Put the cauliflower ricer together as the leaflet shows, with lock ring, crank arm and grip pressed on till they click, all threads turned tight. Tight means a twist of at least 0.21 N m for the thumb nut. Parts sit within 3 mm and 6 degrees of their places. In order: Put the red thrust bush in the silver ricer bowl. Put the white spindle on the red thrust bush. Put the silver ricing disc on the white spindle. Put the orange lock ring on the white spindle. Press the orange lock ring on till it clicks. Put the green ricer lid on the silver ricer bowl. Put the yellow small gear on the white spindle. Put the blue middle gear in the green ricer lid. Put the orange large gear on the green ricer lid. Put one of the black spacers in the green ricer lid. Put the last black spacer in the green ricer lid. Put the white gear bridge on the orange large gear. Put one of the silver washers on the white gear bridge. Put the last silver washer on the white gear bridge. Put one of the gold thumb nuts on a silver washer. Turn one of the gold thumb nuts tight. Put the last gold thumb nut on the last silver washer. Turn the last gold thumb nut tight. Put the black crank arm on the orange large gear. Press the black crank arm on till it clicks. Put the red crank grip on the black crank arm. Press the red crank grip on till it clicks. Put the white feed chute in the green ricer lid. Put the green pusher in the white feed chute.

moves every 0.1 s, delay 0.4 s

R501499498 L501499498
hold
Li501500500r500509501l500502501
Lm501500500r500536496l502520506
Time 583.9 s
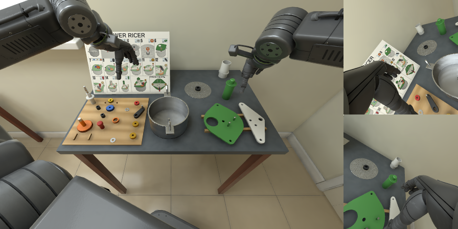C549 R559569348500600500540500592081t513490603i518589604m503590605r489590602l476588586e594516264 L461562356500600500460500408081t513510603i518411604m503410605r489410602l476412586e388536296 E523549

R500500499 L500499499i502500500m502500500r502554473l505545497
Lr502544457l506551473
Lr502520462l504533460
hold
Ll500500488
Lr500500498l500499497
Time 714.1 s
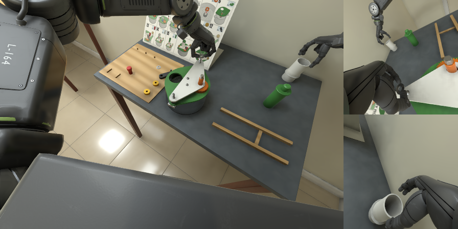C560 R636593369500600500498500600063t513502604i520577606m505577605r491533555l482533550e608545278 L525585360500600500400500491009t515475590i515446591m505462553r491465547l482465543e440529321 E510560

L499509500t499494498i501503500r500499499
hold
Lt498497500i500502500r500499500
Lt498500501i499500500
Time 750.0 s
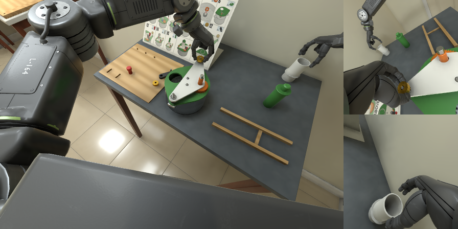C560 R636593369500600500498500600063t513502604i520577606m505577605r491533555l482533550e608546278 L525586362497600501402497519022t514477604i521443605m505443605r492465548l482467544e442541323 E510560

Lt499494498m500506498
Lt500493498l500499500
Lt500497499i500502499m500503499
Lt500500501i500499500m500499500l500501500
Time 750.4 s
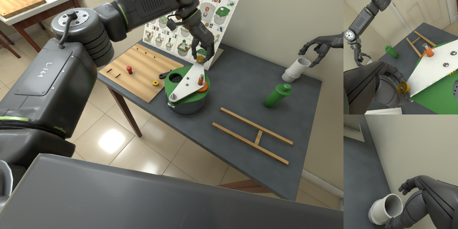C561 R636593369500600500498500600063t513502604i520577606m505577605r491533555l482533550e608546277 L525586361500600500409500542022t513477604i520443605m505442605r492465547l482466543e450545323 E510560

Lt500501500l500501500
Lt500502500i500498500m500498500
Lt500502500i500498500m500498500
Lt500504500i500497500m500497500
L499499499500483500500t500503500e485494500
L499500499501460501500t500503500m500499500r500500501l501501502
L498500498501441501500r500502505l501501505e457471496
L498499497501431499500r500501504l500500504
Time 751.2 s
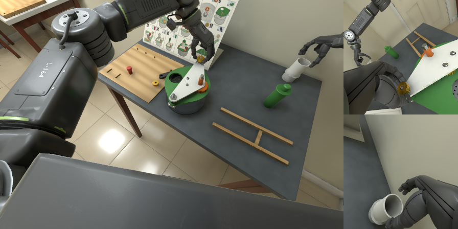C561 R636593369500600500498500600063t513502604i520577606m505577605r491533555l482533550e608546278 L525586361500600500409500542027t512479604i520440605m505440605r491464547l481466543e450545323 E510560

L499498496500429497500l500500502e483443488
L501498496500430497500r500500502l500500501e505438485
L501499496500429497500l501500501
L500499498500427498500e537458487
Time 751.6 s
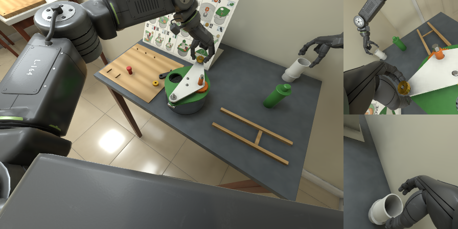C561 R636593369500600500497500600063t513502604i520577606m505577605r491533555l482533550e608546277 L525587362497600501401497510032t512483604i520438605m505438606r491465549l482467545e442541323 E510560

L499498500502424498500r500500502l500500501e540483494
L499497501503423499500l500500501
L500497501503422499500t500495500i499506500m500506500r500500502l500501502
L501498501502422500500e566506492
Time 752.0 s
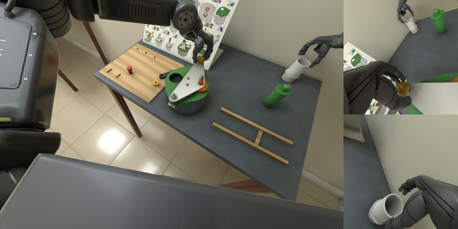C560 R636593369500600500497500600063t513502604i520577606m505577605r491533555l482533550e609546278 L525587361498600499422498438032t512483604i520438605m505438606r491466552l482467548e440522319 E510560

L501498499502432500500i500506500m500506500e563505488
L500499497501454501500t501499500i500501500m500501500
Lt502494499i500502499m500502499l501499499
L499499497t502489498i499504499m500504498r500500498l501500498
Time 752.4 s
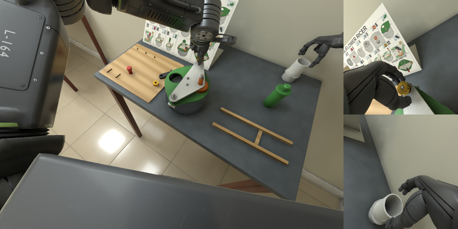C560 R636593369500600500498500600063t513502604i520577606m505577605r491533555l482533550e608546278 L525587361499600498482498402032t512483604i520438605m505438606r491466554l482467549e454517317 E510560

L498499498500507500500t501492498i499503499m500504498l501500498
L498499498500532500500t501492498i499505499m500505498r500500498l501500498
L498499498500554500500t500491498m500506498r500500498l501500498e451499511
L497499498500568500500r500500498
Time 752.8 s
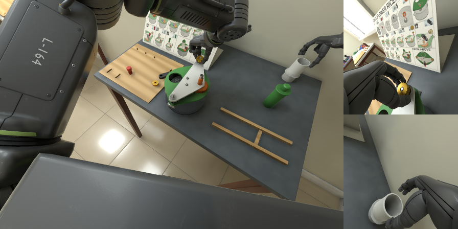C560 R636594369500600500498500600063t513502604i520577606m505577605r491533555l482533550e608546278 L525586362500600500549500413024t512480604i520444605m505442606r491466555l482467550e468518314 E510560

L497499498500575499500r500500498l500500498
L497499498500577499500t499489497i500506498r500500498l500500498e440516510
L497499498500577499500m499506498r500500498
L497499498501575499500t498489497r500500498l500499498
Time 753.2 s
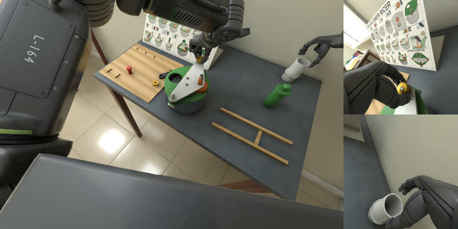C560 R636593369500600500498500600063t513502604i520577606m505577605r491533555l482533550e608546278 L525586362500600500527500404022t514478604i520444605m506443605r491466553l483467547e462517315 E510560

L497498499501573498500t498490498m500508498r500499498
L497498500501572497500t498491498
L497499501500573497500
L497499501500575497500e532546509
